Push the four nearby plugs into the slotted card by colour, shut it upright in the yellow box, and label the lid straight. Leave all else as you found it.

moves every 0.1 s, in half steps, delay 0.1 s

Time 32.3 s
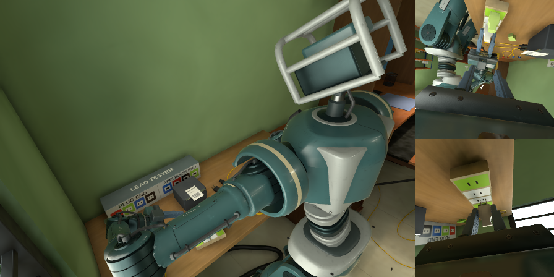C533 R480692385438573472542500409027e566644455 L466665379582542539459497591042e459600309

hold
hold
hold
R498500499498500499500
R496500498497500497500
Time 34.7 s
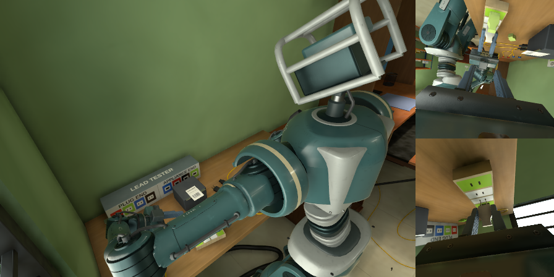C533 R480692386436571471540499408027e567644456 L466665379582542539459497591042e459600309

R500498500
hold
hold
hold
R500506500501498503500
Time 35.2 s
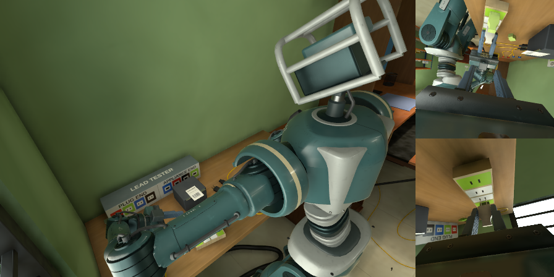C533 R480692386436571471540499408027e567644456 L466665379582542539459497591042e459600309

R500510500
R502512501
R502512501
R500512500
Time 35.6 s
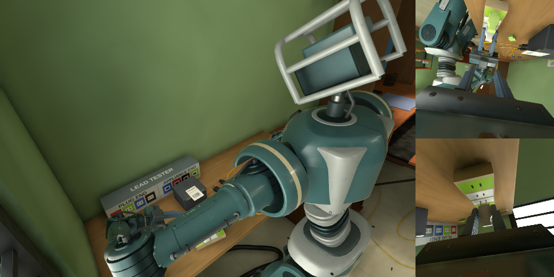C533 R480694386436571471541499409027e568644456 L466665379582542539459497591042e459600309

R500510500
R500510500
R500510500
R500506500
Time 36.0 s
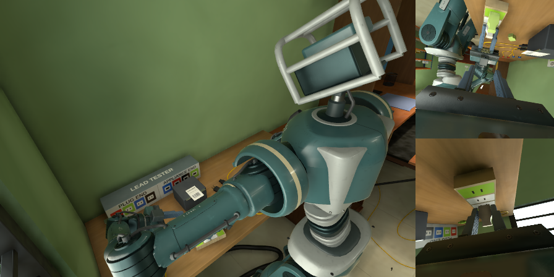C533 R480696386436571471541499409027e568646455 L466665379582542539459497591042e459600309

hold
R500502500
hold
R500502500500500500515
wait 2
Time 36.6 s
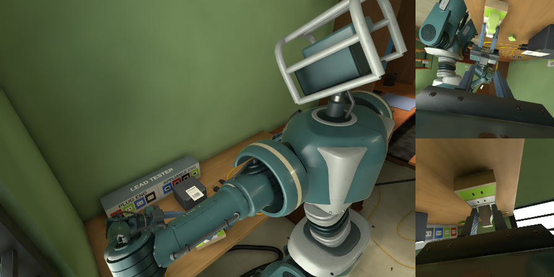C533 R480697386436571471541499409035e568646455 L466665379582542539459497591042e459600309

hold
hold
hold
R509480504 L485512504498508506512
R519460511 L468526508494518513500
